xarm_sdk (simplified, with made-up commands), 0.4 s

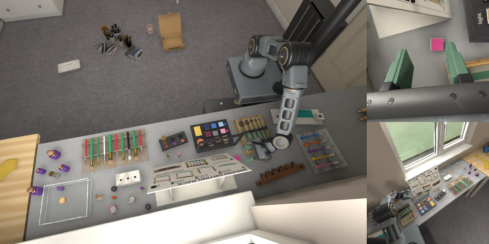R 222 508 898, 56 3 -83, 0 -100 -4, 50. Base. Camera 578 717 1804, -6 -43 -90, -99 14 1
arm.set_servo_cartesian([222.0, 507.6, 897.9, -177.3, -34.2, -1.6])
arm.set_gripper_position(453)
base.move(0.0, 0.0, 0.0)

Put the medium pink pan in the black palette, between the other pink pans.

arm.set_servo_cartesian([223.5, 500.1, 855.3, -179.5, -29.9, -8.6])
base.move(-0.1, 0.0, 0.0)
